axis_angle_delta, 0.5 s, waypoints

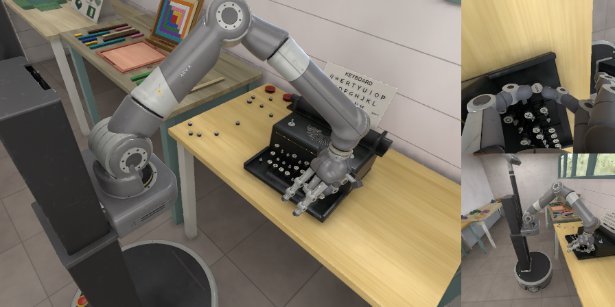R 519 -324 55, -5 1 -100, -96 28 5, 15, tips 0 -22 158, 30 111 168, 0 16 160, -30 111 168. Base. Camera -136 -576 784, 52 53 -67, 74 -67 5

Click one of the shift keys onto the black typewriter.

position: -0.3 0.6 2.5; rotation: 0.11 -0.01 0.99 0.8; gripper: 2.3; thumb: 0.0 -0.5 0.0; index: 0.0 0.2 -0.1; middle: 0.0 0.6 0.0; ring: 0.0 0.2 -0.1
base: 0.0 0.0 0.0
